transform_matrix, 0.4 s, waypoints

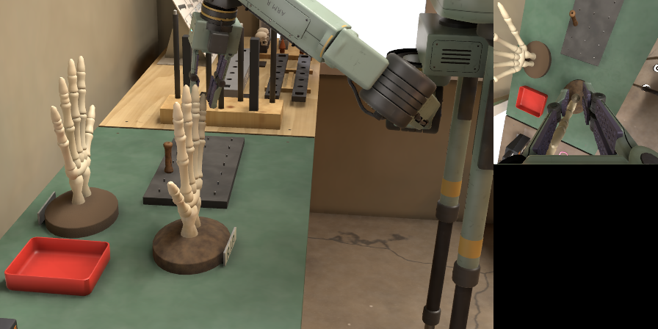R 635 198 1074, 20 -6 -98, -92 -35 -17, 23. Base. Camera 386 1456 1491, 12 -91 -40, -99 -14 1
matrix: 0.333 -0.922 0.198 0.635 -0.935 -0.350 -0.058 0.198 0.123 -0.166 -0.978 1.074; gripper: 0.023
base: 0.000 0.000 0.000

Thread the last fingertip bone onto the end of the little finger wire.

matrix: 0.332 -0.922 0.199 0.650 -0.935 -0.350 -0.059 0.168 0.124 -0.166 -0.978 1.117
